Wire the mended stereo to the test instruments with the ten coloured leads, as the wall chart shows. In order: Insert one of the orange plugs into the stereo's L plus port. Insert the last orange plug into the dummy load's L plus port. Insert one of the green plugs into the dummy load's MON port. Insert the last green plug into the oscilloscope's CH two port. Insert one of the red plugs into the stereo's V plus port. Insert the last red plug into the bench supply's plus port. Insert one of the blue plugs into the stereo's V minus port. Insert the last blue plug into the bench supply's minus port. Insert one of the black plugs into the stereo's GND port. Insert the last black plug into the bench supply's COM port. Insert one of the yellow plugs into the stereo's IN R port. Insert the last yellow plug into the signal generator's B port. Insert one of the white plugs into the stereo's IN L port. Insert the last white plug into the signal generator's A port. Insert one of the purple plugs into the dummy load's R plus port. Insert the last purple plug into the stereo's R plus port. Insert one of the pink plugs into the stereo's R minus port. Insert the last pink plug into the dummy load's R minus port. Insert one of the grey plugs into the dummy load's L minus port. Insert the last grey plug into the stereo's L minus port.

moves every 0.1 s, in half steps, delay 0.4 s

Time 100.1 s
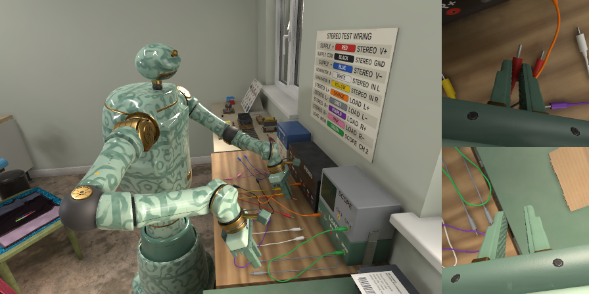C524 R516639376541591495486501401022e425578359 L561657471536591478449500414010e506616547

L467396516497496495500e527462510
L469394515498498494500
L470392514498498494500
L474390511495496493500
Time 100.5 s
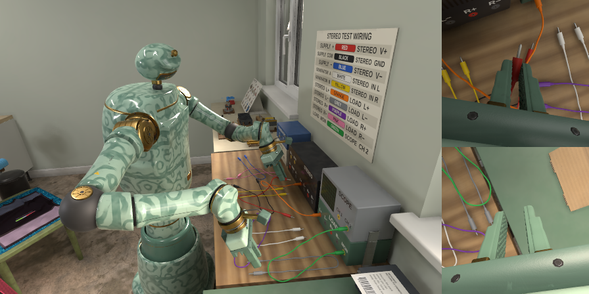C524 R516640376541591495486501401022e425578359 L554635475540589477451500413010e509613551

L479390508495496493500
L483388504494498492500e533394516
L491388504496498491500
L495386503495498489500
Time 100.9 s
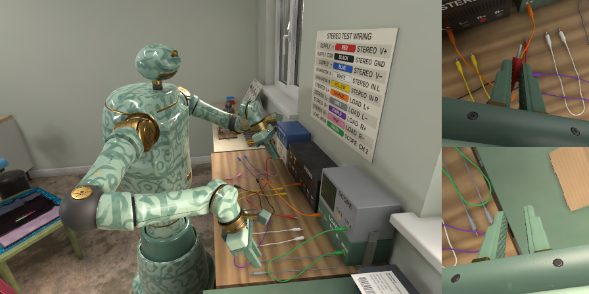C524 R517639376541591495486500401022e425578359 L547613478545586476452500412010e515603553

L498386501493500487500e509416499
L502390499493500487500e504426495
L502402499495498489500e500434490
L502414499494498492500e498442497
